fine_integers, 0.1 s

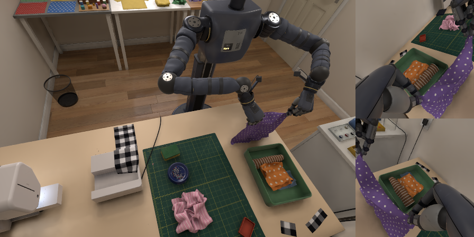R 515 -31 997, -9 19 -98, 91 41 0, 0, tips 14 40 126, 17 51 125, 6 45 63, -10 43 56, -22 42 51. L 521 189 997, -9 -18 -98, -89 46 -1, 0, tips 13 -42 125, 16 -53 126, 6 -45 62, -10 -43 56, -22 -42 51. Base. Camera 874 -573 1677, -54 23 -81, 28 96 8
51537,-3071,99672,-16071,-24856,-1686,0,1353,3973,12581,1666,5092,12548,639,4484,6273,-1001,4296,5581,-2177,4170,5106,52112,18932,99725,15411,-25343,1670,0,1343,-4225,12466,1633,-5298,12591,636,-4491,6245,-1014,-4343,5592,-2168,-4181,5100,0,0,0

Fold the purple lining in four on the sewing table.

51321,-3062,98592,-16063,-24850,-1630,0,1807,6861,11408,2171,2618,11355,640,4464,6336,-1013,4324,5557,-2137,4169,5109,51961,18957,98679,15359,-25370,1613,46,1812,-6652,11416,2148,-2836,11426,636,-4421,6307,-1026,-4361,5566,-2123,-4091,5140,-1,0,-1
